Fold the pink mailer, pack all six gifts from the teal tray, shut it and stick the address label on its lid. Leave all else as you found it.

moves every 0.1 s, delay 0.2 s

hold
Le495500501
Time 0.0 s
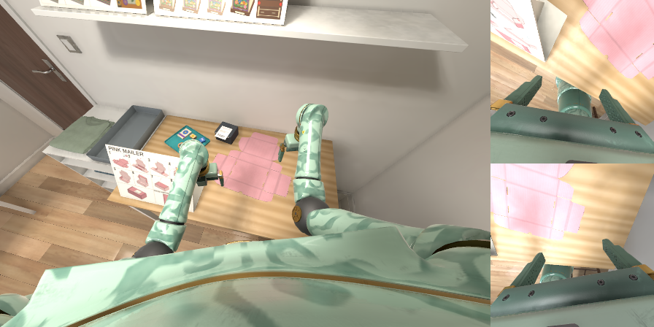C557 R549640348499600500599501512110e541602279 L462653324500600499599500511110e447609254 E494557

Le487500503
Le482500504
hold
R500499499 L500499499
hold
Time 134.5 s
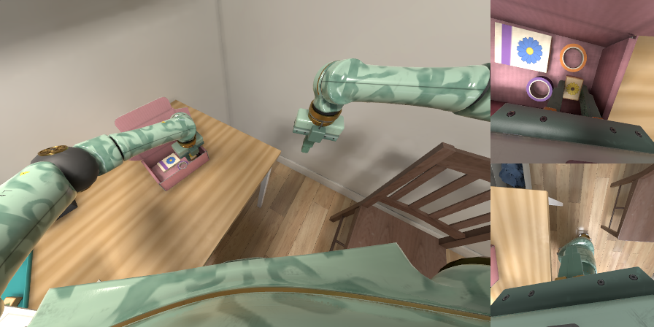C557 R546601329500600500596500472000e611536298 L442648358486598515572500569029e413568292 E494557

hold
hold
L499496499e498494501
L500480500
L499463499
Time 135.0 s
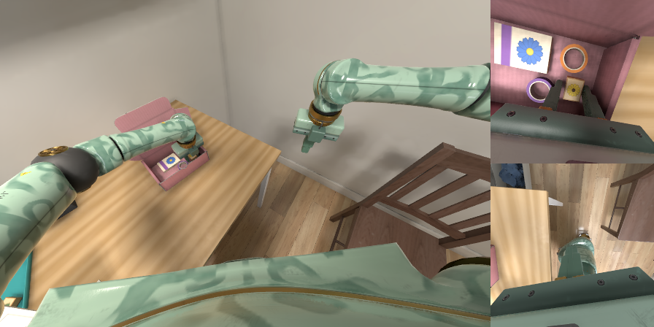C557 R546601329500600500596500472000e611536298 L442648357486598515572500569038e413568292 E494557

L494452492500499500500
L485451482499497500500
L471466465499494500500
L460485451499491500500
L453496443499490500500
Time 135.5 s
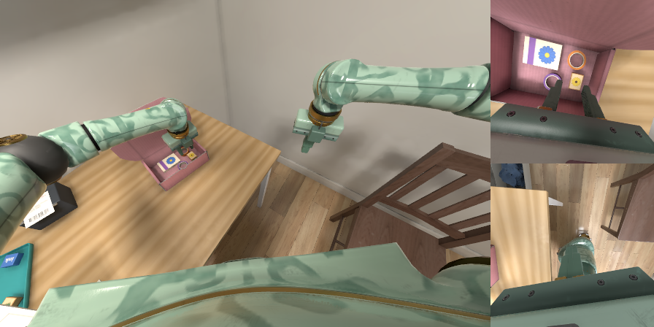C557 R546601329500600500596500472000e611536298 L439631354485598515571500571038e403558291 E494557

L453498442499490500500
L453499441499490500500
L453499442499490500500
L453499442498490500500
L453498442498490500500
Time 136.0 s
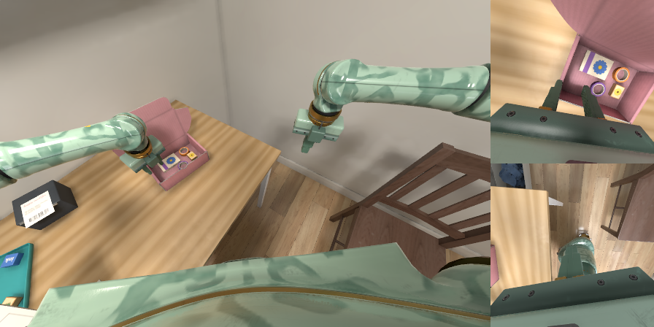C557 R546601329500600500596500472000e611536298 L416626327483598513558499581038e377553269 E494557

L453498442499490500500
L453498442499490500500
L453498442499490500500
L453499442499490500500
L454499443500490500500
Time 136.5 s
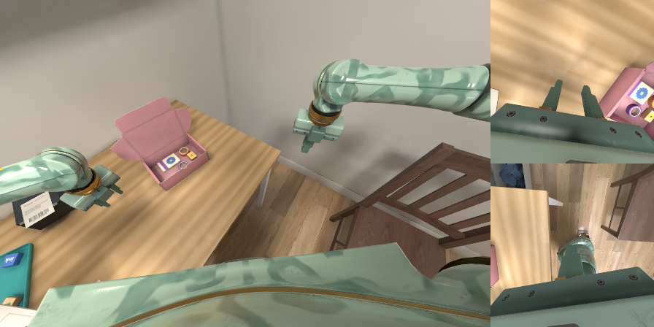C557 R546601329500600500596500472000e611536298 L391625298482598509543500590038e363545237 E494557

L453498444500490501500e507476442
L454497444500490501500e512478445
L455498444500490500500
L454498443499490500500
L453498444499490500500
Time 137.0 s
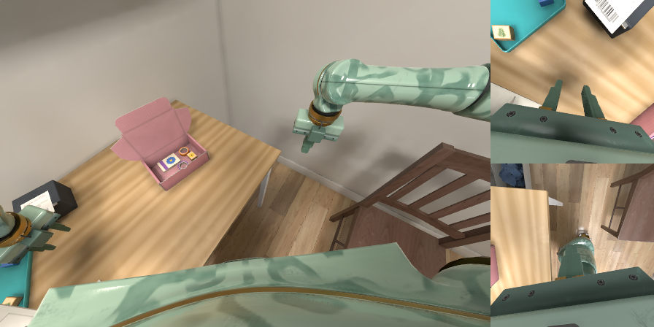C557 R546601329500600500596500472000e611536298 L369625271480598506528500596038e364532205 E494557

L454500445500491500500e517487469
L455504446500491500500e515493474
L466515458500493501500
L478523473500495501500
L489518487
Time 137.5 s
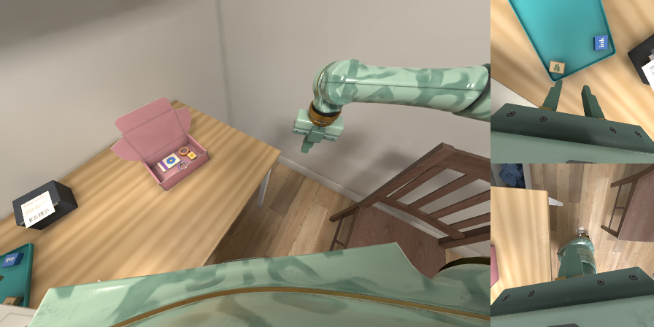C557 R546601329500600500596500472000e611536298 L344625242480598502511500599038e373524187 E494557

hold
hold
hold
L504511500500500500524
L508523500
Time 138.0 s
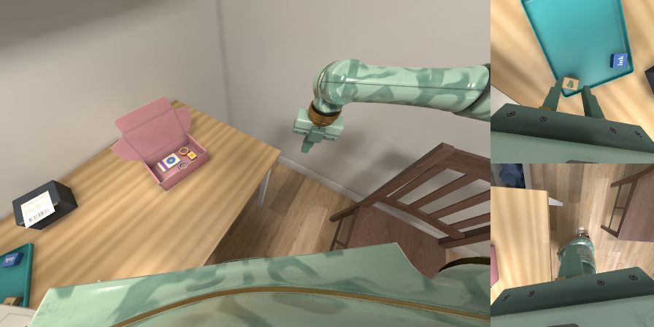C557 R546601329500600500596500472000e611536298 L336632232479598501505500600038e372525187 E494557

L507527500
L504524500e493514511
L500520499
L498515499
L499508500
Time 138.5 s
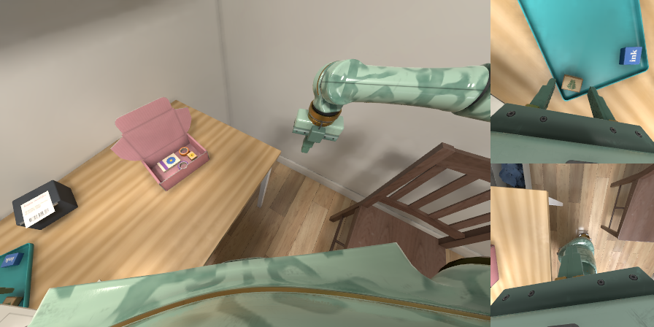C557 R546601329500600500596500472000e611536298 L338642232479598501505500600062e369530192 E494557

L500503500
hold
hold
L500500500500500500471
hold
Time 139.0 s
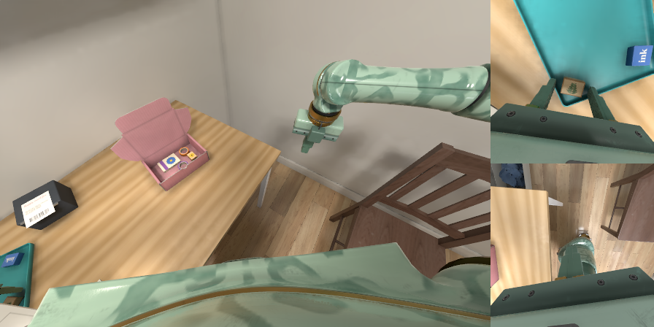C557 R546601329500600500596500472000e611536298 L338646232479598501505500600062e368532195 E494557

hold
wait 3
L500497500500500500490
L500482500
L501464502
L509452510500502500500e514480478
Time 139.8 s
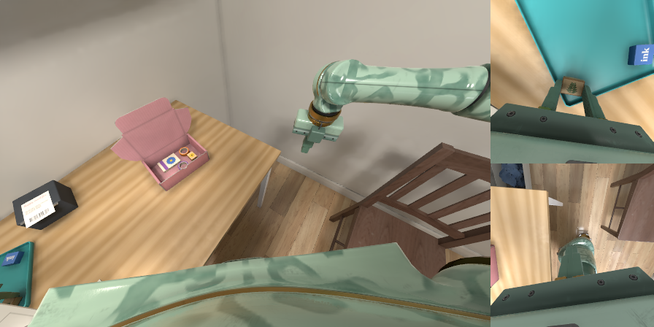C557 R546601329500600500596500472000e611536298 L338646232479598501505500600039e368532195 E494557

L518452521500504500500e512483483
L530467536500507499500e502492499
L540485548500510499500e491503516
L546497555500512500500e484512528
L547500557500512500500e481516537
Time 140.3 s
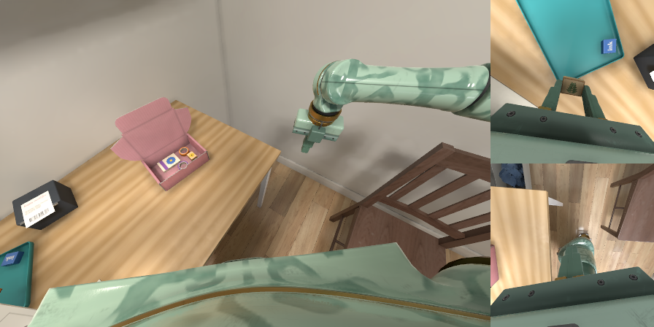C557 R546601329500600500596500472000e611536298 L343626238479598502509500600039e373524187 E494557

L547500556500512500500e481519543
L547500555500512500500e483522546
L547500556500512499500e488525552
L547501556500512499500
L547501556500512500500
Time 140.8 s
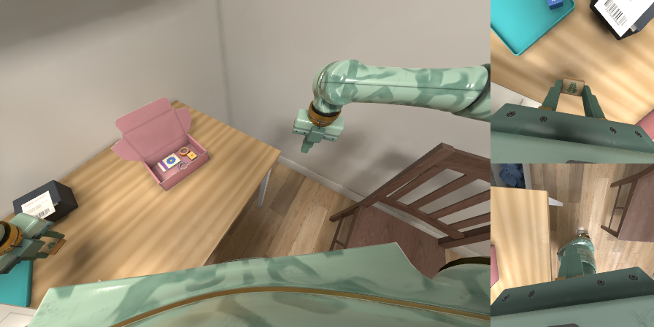C557 R546601329500600500596500472000e611536298 L367625267480598506530501596039e364533206 E494557

L546500555501512500500
L546500555501512500500
L547500555501512500500
L547500556500512500500
L547501556500512499500
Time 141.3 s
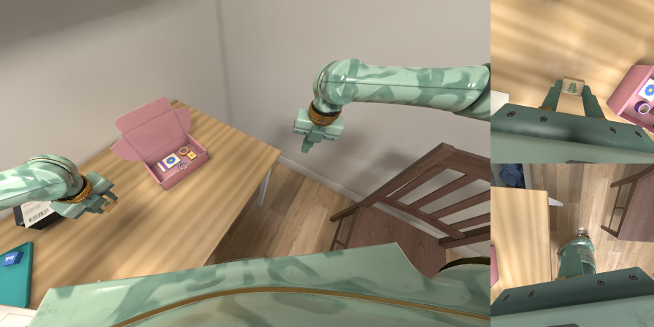C557 R546601329500600500596500472000e611536298 L394625299482598510551500586039e363545239 E494557

L547501555501512499500e531511558
L544504552501511500500e534509553
L533518540501508500500
L522533526501506500500
L510540511
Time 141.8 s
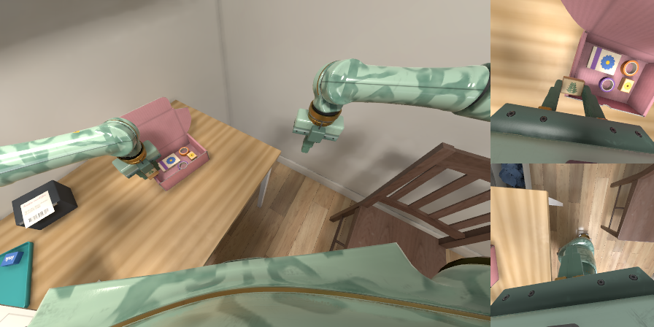C557 R546601329500600500596500472000e611536298 L419626327485598513568501573039e378552270 E494557

L502538503
L498530499
L498522498
L498511498
L499503499
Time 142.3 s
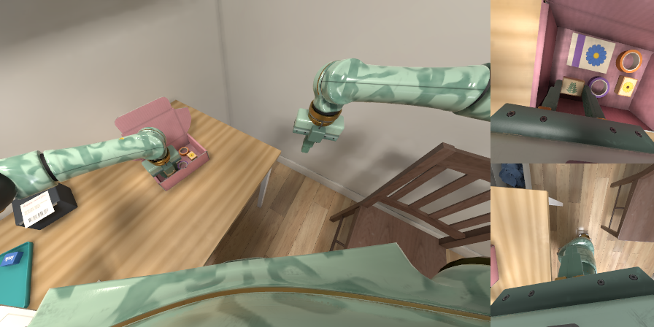C557 R546601329500600500596500472000e611536298 L425643335485598514572501570039e387563277 E494557

hold
hold
L499502499500500500514
L499502499500500500509
hold
